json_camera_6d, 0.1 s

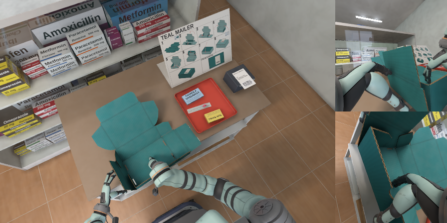R -36 263 951, 36 36 86, -72 -48 50, 81, tips 13 -6 103, 18 86 105, 3 90 105. L -206 309 894, 58 -27 77, 39 92 3, 81, tips 13 10 103, 17 -82 106, 4 -90 105. Base. Camera 1719, 0 -42 -91
{"right": {"position": [-0.036, 0.263, 0.951], "rotation": [-0.592, 0.801, -0.092, -0.722, -0.476, 0.502], "gripper": 0.081, "thumb": [0.013, -0.006, 0.103], "index": [0.018, 0.086, 0.105], "middle": [0.003, 0.090, 0.105]}, "left": {"position": [-0.206, 0.309, 0.894], "rotation": [0.714, -0.283, -0.641, 0.390, 0.921, 0.027], "gripper": 0.081, "thumb": [0.013, 0.010, 0.103], "index": [0.017, -0.082, 0.106], "middle": [0.004, -0.090, 0.105]}, "base": [0.000, 0.000, 0.000]}

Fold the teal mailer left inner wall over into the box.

{"right": {"position": [-0.033, 0.266, 0.958], "rotation": [-0.587, 0.804, -0.091, -0.712, -0.460, 0.531], "gripper": 0.066, "thumb": [0.014, -0.006, 0.104], "index": [0.019, 0.074, 0.107], "middle": [0.003, 0.090, 0.105]}, "left": {"position": [-0.205, 0.297, 0.899], "rotation": [0.634, -0.414, -0.654, 0.470, 0.877, -0.099], "gripper": 0.081, "thumb": [0.013, 0.011, 0.103], "index": [0.017, -0.082, 0.106], "middle": [0.004, -0.090, 0.106]}, "base": [0.000, 0.000, 0.000]}
